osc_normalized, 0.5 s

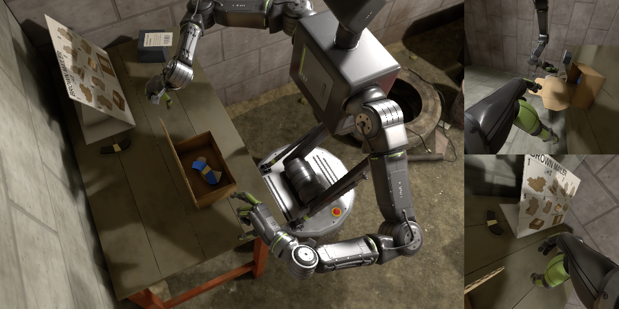R 529 -248 948, 0 -1 -100, 53 -85 0, 49, tips 15 15 125, 24 80 126, 6 79 126, -10 40 66, -22 39 59. L 468 254 990, 62 -55 -56, 27 82 -50, 96, tips 15 12 123, 24 -106 124, 6 -106 125, -10 -40 67, -22 -39 60. Base. Camera 613 589 1995, -18 -45 -87, -91 41 -2

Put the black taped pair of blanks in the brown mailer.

[0.400, 0.218, -0.004, -0.006, -0.010, -0.563, -0.04, 0.000, 0.000, 0.000, 0.000, 0.000, 0.000, 0.000, 0.000, 0.000, 0.000, 0.000, 0.000, 0.000, 0.000, 0.000, 0.002, 0.002, -0.001, 0.000, 0.000, 0.000, -1.00, 0.000, 0.000, 0.000, 0.000, 0.000, 0.000, 0.000, 0.000, 0.000, 0.000, 0.000, 0.000, 0.000, 0.000, 0.000, 0.000, 0.000, 0.000]
